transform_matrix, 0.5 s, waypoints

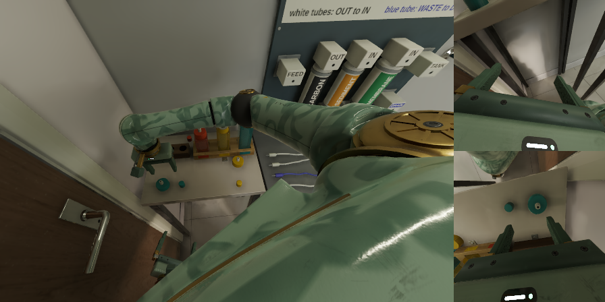R 475 -55 908, -1 -1 -100, 52 86 -1, 68. L 285 34 726, 68 -62 -39, -73 -52 -46, 110. Base. Head -39 54. Camera 102 -46 1428, 46 -37 -81, -63 -78 0
right matrix: -0.856 0.517 -0.008 0.475 0.517 0.856 -0.008 -0.055 0.002 -0.011 -1.000 0.908; gripper: 0.068
left matrix: -0.079 -0.726 0.684 0.285 -0.596 -0.515 -0.616 0.034 0.799 -0.456 -0.392 0.726; gripper: 0.110
base: 0.000 0.000 0.000
head: -0.682 0.943

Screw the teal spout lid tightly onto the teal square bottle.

right matrix: -0.918 0.396 -0.006 0.469 0.396 0.918 -0.005 -0.025 0.003 -0.007 -1.000 0.878
